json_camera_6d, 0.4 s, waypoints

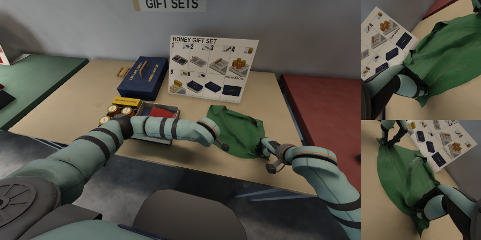R 328 133 503, 4 58 81, -2 -81 58, 0, tips 13 31 104, 19 40 105, 4 39 105. L 132 69 557, 4 58 81, -40 76 -52, 0, tips 12 -32 106, 18 -41 105, 4 -41 106. Base. Camera 512, -4 -58 -81
{"right": {"position": [0.328, 0.133, 0.503], "rotation": [-0.999, 0.038, 0.021, -0.019, -0.814, 0.581], "gripper": 0.000, "thumb": [0.013, 0.031, 0.104], "index": [0.019, 0.040, 0.105], "middle": [0.004, 0.039, 0.105]}, "left": {"position": [0.132, 0.069, 0.557], "rotation": [0.916, 0.303, -0.262, -0.399, 0.757, -0.517], "gripper": 0.000, "thumb": [0.012, -0.032, 0.106], "index": [0.018, -0.041, 0.105], "middle": [0.004, -0.041, 0.106]}, "base": [0.000, 0.000, 0.000]}

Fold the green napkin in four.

{"right": {"position": [0.328, 0.132, 0.502], "rotation": [-0.999, 0.038, 0.021, -0.019, -0.814, 0.581], "gripper": 0.000, "thumb": [0.014, 0.050, 0.097], "index": [0.016, 0.028, 0.099], "middle": [0.004, 0.032, 0.102]}, "left": {"position": [0.132, 0.069, 0.558], "rotation": [0.916, 0.304, -0.261, -0.399, 0.757, -0.518], "gripper": 0.000, "thumb": [0.015, -0.056, 0.096], "index": [0.016, -0.027, 0.098], "middle": [0.004, -0.034, 0.103]}, "base": [0.000, 0.000, 0.000]}
